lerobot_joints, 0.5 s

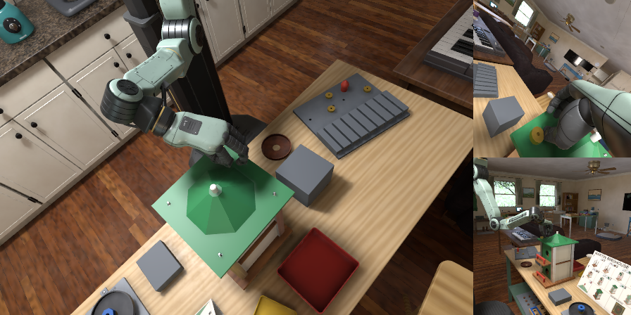R joints 63 18 95 53 -100 -67, 464 -354 349, 24 10 -97, 90 35 26, 29, tips 19 36 147, 31 83 150, 8 84 150, -13 48 80. Torso joints 826. Base. Camera 770 -559 915, -43 31 -85, 78 60 -18
{"j1.pos": 62.8, "j2.pos": 18.3, "j3.pos": 95.4, "j4.pos": 52.8, "j5.pos": -99.9, "j6.pos": -67.2, "grip.pos": 25, "thumb_x.pos": 18.8, "thumb_y.pos": 35.8, "thumb_z.pos": 147.2, "index_x.pos": 30.7, "index_y.pos": 83.4, "index_z.pos": 149.9, "middle_x.pos": 7.7, "middle_y.pos": 84.0, "middle_z.pos": 150.2, "ring_x.pos": -13.4, "ring_y.pos": 48.2, "ring_z.pos": 79.6, "t1.pos": 825.9, "forward.pos": 0.0, "left.pos": 0.0, "turn_left.pos": 0.0}

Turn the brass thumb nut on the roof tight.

{"j1.pos": 65.0, "j2.pos": 14.9, "j3.pos": 100.3, "j4.pos": 53.5, "j5.pos": -102.4, "j6.pos": -67.2, "grip.pos": 36, "thumb_x.pos": 20.3, "thumb_y.pos": 22.8, "thumb_z.pos": 149.7, "index_x.pos": 30.6, "index_y.pos": 83.5, "index_z.pos": 149.9, "middle_x.pos": 7.7, "middle_y.pos": 84.0, "middle_z.pos": 150.2, "ring_x.pos": -13.5, "ring_y.pos": 48.1, "ring_z.pos": 79.2, "t1.pos": 825.8, "forward.pos": -0.1, "left.pos": 0.0, "turn_left.pos": 0.0}
